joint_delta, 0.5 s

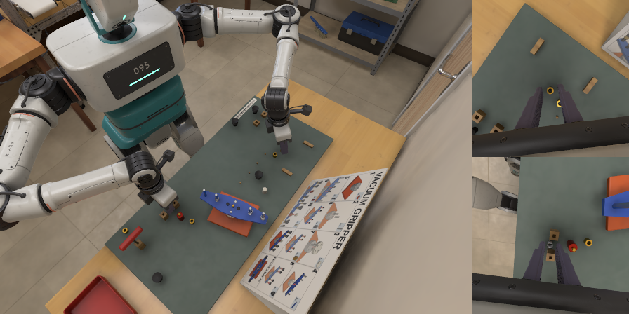R joints 89 45 -95 117 -93 86 -27, 390 -167 53, 0 0 -100, 98 18 0, 22. L joints 91 51 -99 105 -103 86 -69, 481 282 45, 12 17 -98, 82 -58 0, 32. Torso joints 338. Base. Camera 774 -196 863, -39 33 -86, 67 74 -2

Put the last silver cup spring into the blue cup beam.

R488498493498486490502500 B500500500
